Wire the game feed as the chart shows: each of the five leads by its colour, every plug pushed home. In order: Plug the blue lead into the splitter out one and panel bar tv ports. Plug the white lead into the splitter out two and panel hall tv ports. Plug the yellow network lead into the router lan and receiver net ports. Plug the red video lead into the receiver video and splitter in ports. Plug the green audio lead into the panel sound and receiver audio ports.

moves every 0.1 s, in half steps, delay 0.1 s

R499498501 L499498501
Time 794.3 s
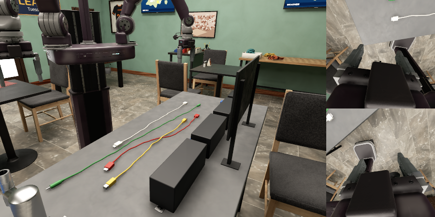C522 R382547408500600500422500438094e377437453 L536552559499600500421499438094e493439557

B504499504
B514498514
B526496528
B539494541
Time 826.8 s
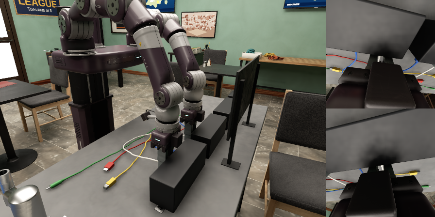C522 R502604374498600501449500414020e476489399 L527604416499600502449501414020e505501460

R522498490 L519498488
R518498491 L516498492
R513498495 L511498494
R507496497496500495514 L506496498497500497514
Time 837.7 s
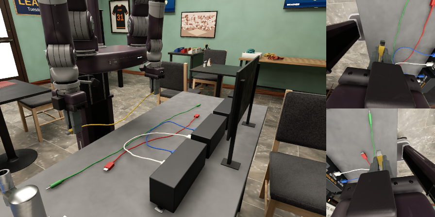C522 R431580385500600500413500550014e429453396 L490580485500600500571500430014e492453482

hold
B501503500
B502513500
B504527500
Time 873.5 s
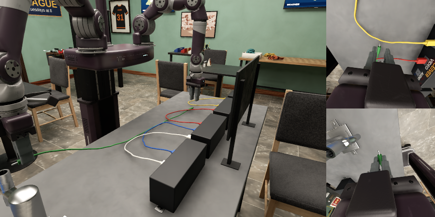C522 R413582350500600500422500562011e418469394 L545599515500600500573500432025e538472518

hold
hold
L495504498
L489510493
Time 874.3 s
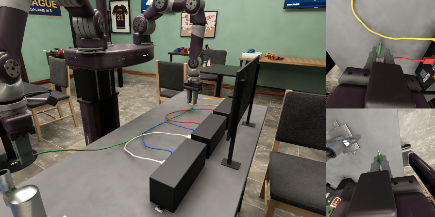C522 R413582350500600500422500562011e418469394 L541604511500600501574500433025e537476514

L491532493
L496526500
L498518501
L499512503
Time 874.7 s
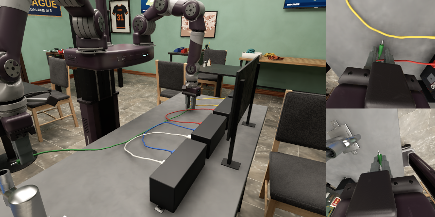C522 R413582350500600500422500562011e418469394 L539611509500600501574501433025e537483511

L501506502
L499506503
L499504503
L499504503
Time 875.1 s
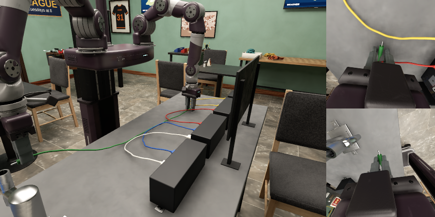C522 R413582350500600500422500562011e417469394 L540612509500600500574500432025e537485510

hold
hold
L499500503
L499496503
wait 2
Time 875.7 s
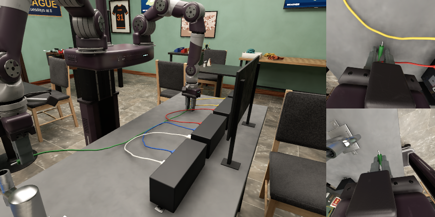C522 R413582350500600500422500562011e418469394 L539612509500600500574500432025e537485510

L499498503
L499498503500500500475
hold
hold
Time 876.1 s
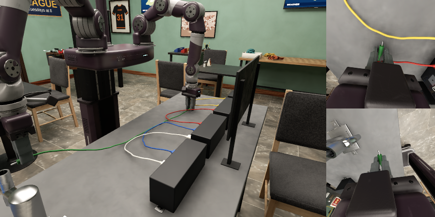C522 R413582350500600500422500562011e418469394 L539612509500600500574500433011e537484510

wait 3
L495492504
R500498504 L488486507
R498498507 L475474512498500501500
R499496509 L460464519
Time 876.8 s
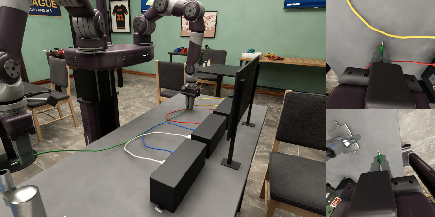C522 R413582350500600500422500562011e418469394 L538610510500600501574500433010e537483510

R500496511 L445454529
R498498511 L434446535
R497498510 L430438535
R499496509500498500500 L434434534
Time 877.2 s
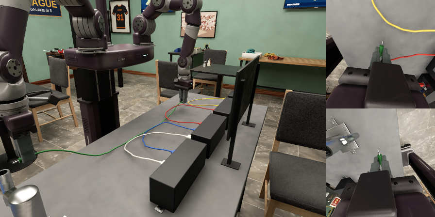C522 R413582352500600500422500562011e417468394 L528601515500600499574499433010e533474512

R506496511500494500500 L445436525501504502500
R516494513500488500500 L461444515501510502500
R527492515500480500500 L481456501500516500500
R536488516500474500500 L498466488500522500500
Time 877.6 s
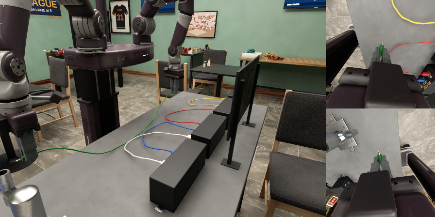C522 R415581354500600500418500557011e420466395 L515586520500600500570499429010e524459514

R543488518500468500500 L511476479501526502500
R546488519500464500500 L519482471501528502500
R548488520502464499500 L521484471500530500500
R549486518501464497500 L521484471498530501500
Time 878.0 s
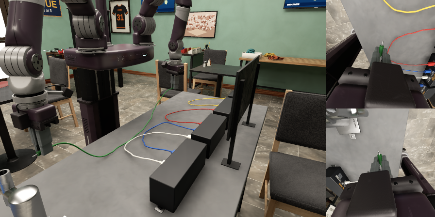C522 R423580357499600500408499538011e424464396 L517581515500600500557500418010e521454513

R548486518499462498500 L521484471498528501500
R548486518499462498500 L521482471500530500500
R546486521502464499500 L521482471499530498500
R548486520500464500500 L519484471499528498500
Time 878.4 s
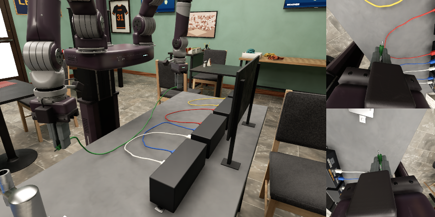C522 R435577361500600500400500508011e432460399 L523578507500600500535500406010e517450511

R550488520500464500500 L521486471500530500500
R552490519500462500500 L523488470500530500500
R552496514501462497500 L526496467498530501500
R556504513501462497500 L530504465498530501500
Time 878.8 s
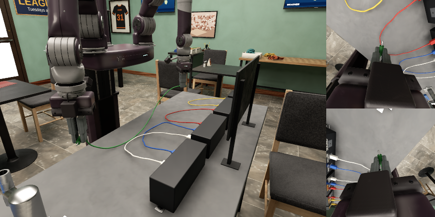C522 R445575364499600500401499484011e438459401 L527575501500600500516500401010e517449509

R561516509499464498500 L535514463498530501500
R566524505500464500500 L540522459499530498500
R568528504500464500500 L542528459499530498500
R567528502499462498500 L544530458499528498500
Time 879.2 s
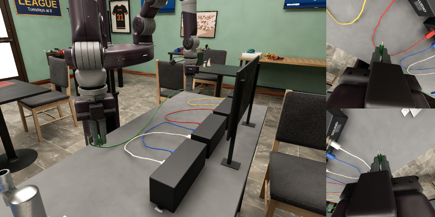C522 R460579365499600501411500454011e449464401 L535579491500600500491500400010e521455504

R567530502499462498500 L545530460497528499500
R567532502499464498500 L543532460497530499500
R562536500499464498500 L542536463499530498500
R557544498499466498500 L540544466499528498500
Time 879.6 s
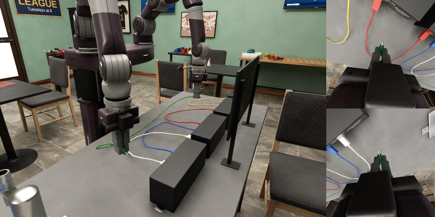C522 R473585365499600501425500434011e456470401 L544585483500600500472499404010e525463500

R550552496499468498500 L537550469499524498500
R543556495499472498500 L531554475499522498500
R529550493497480499500 L524548485499516498500
R521540494497486499500 L518540491497512499500
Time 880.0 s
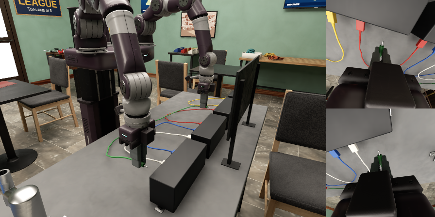C522 R484597364499600501443501418011e463483399 L552596476500600500454500411010e529475496

R511526496 L511526496
R504512500499498498500 L506512498
R501504502
hold
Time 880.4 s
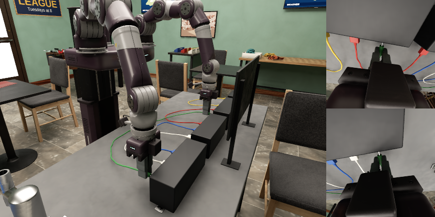C522 R487603362500600501449500414011e465490399 L555603474500600499449499414010e531483495

hold
hold
R503496501 L501500502
R506496498 L504502500500502500500
R507498497 L506504498
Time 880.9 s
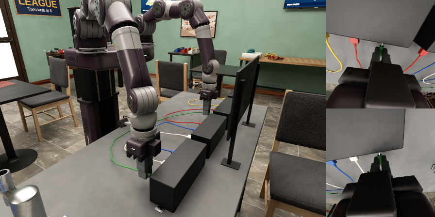C522 R488604362500600500449500414011e465490399 L555603474500600499449499414010e531483495

R507498497 L507504497
R507498497 L507502497
R507498497 L507500497
R507498497 L507498497
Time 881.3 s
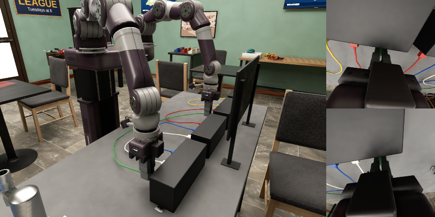C522 R489604361500600500449500414011e466492399 L557604473500600500449500414010e531485495

R507496497 L507498497
R507496497 L511498496
R511496496 L515498494499500498500
R515496494497500499500 L520498490
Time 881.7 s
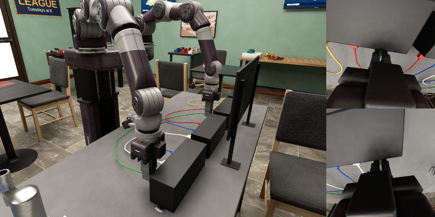C522 R490604360500600501449501414011e466494399 L557604473499600500449500414010e532486495

R514496492 L524498489
R516496492 L527500486
R516496492 L530500484
R520496490 L534498483
